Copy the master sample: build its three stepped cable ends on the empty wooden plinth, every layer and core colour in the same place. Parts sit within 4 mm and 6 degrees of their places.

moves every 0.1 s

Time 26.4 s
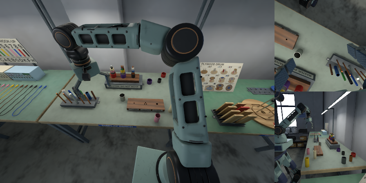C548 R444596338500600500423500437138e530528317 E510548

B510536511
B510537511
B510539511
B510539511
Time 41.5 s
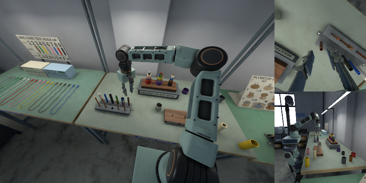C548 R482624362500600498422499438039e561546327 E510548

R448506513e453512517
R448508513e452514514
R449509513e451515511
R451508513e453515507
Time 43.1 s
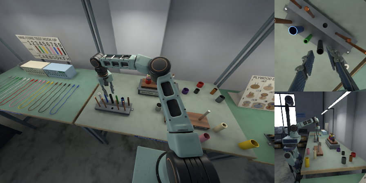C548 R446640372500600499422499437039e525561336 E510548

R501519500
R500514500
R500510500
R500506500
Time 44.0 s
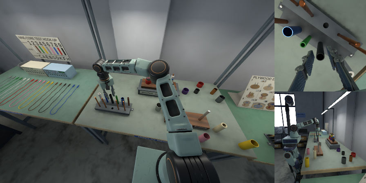C548 R446647371500600499422499438038e525564337 E510548

R500500500
hold
hold
hold
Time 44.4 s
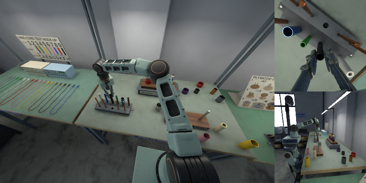C548 R446647371500600499422499438020e525564337 E510548

R500493500
R500479500
R501464500e502486495
R503453499e502482494
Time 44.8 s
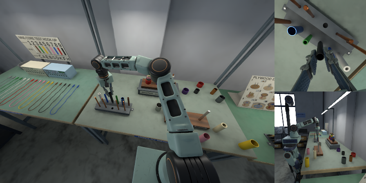C548 R446638371500600499422499437020e526560336 E510548

R506448499e503478492
R509446497e506476490
R521456494
R537472491
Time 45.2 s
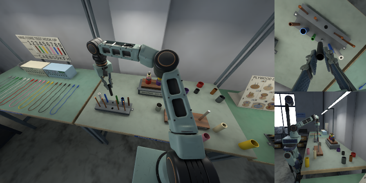C548 R451617370499600499422499437020e530550332 E510548

R549487488e549483492
R553494487e553488490
R554496487e552489487
R554497487e550490484
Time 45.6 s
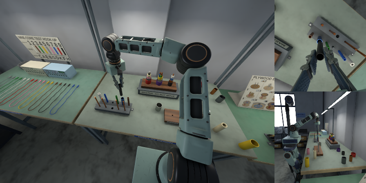C548 R473612365499600500422499437020e553542327 E510548

R554497487e548491481
R554497486e547493478
R554497486e546496475
R554497487e544498473
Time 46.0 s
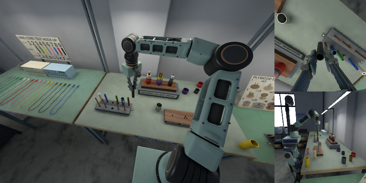C548 R496610358498600500422499437020e574539316 E510548

R555497487e543499471
R555497487e541501469
R554497486e539503467
R554497486e537505465
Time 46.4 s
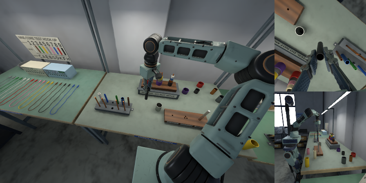C548 R520608352498600500422499437020e592539302 E510548

R553496487e534507465
R553497487e531509464
R553497487e529510463
R554496487e526511463
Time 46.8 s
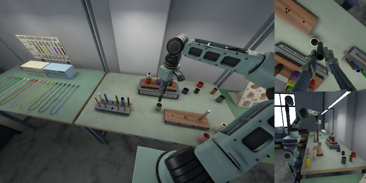C548 R543606346498600500422499437020e607543285 E510548

R554496487e523512463
R554497487e520512463
R553497488e517512465
R553497488e513510465
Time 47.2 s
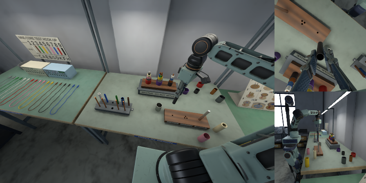C548 R567605340498600500422498437020e616549268 E510548

R554497487e506499461
R555496487e503497462
R554496487e500495466
R553497488e498494469
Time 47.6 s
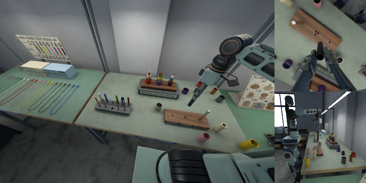C548 R590604334498600500422498437020e618549252 E510548

R553496488e498497474
R553496487e495493477
R548497488e495493482
R538497491
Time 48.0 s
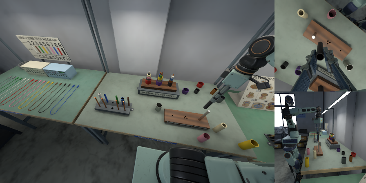C548 R612602328498600500422498437020e616547242 E510548

R525498494
R511500498
R502500500
hold
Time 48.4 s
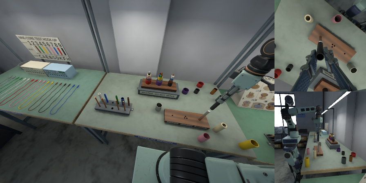C548 R619602327498600500422499437020e616548241 E510548

hold
R499508500
R499515500
R500515500
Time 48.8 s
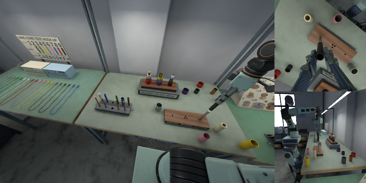C548 R619605327499600500422499437020e617549240 E510548

R500510500
R500508500
R500507500e503507499
R500507500
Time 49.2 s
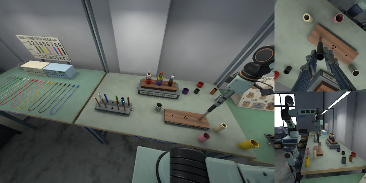C548 R619609327499600501422499437020e618551240 E510548

R500507500
hold
hold
hold
